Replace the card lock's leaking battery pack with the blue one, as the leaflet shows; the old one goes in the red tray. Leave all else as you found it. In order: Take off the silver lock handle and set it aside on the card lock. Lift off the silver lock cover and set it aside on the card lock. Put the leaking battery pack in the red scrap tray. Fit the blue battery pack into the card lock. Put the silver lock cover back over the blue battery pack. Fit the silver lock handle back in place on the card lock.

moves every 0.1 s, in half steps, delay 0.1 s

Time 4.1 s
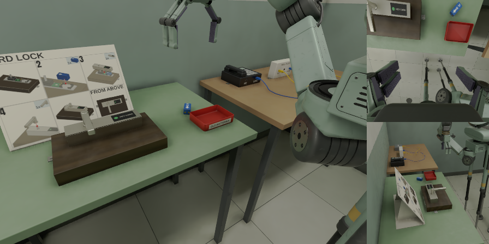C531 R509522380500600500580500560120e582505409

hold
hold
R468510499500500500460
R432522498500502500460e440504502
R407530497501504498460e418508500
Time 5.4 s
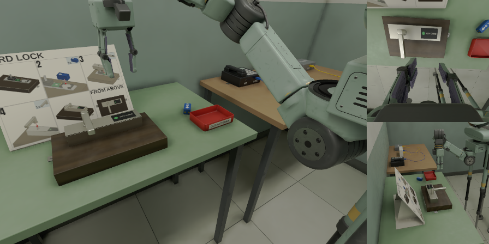C531 R460537379501600499583499556047e542509403

R394536497
R397540498501502504500
R403548498501502504500
R433556500
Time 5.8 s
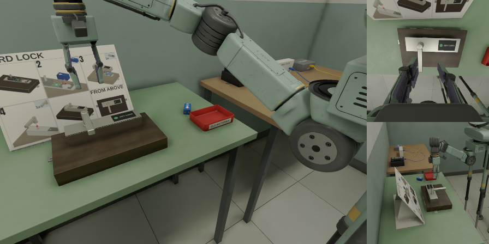C531 R437545379501600499584500554046e523515392

R464558499502502501500
R486538502
R496514499
hold
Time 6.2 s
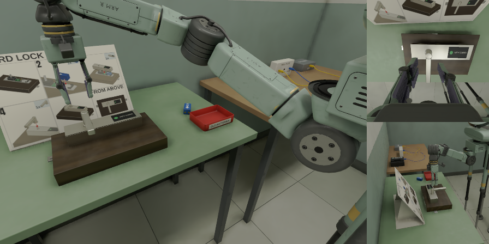C531 R430555379501600500585499553046e515521388

hold
hold
R498526507
R496554514500502500500
R496568514
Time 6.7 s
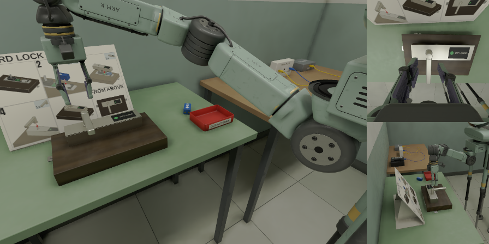C531 R430559379500600500585499553046e516524391

R498564507
R501556502
R501548502
R500528500
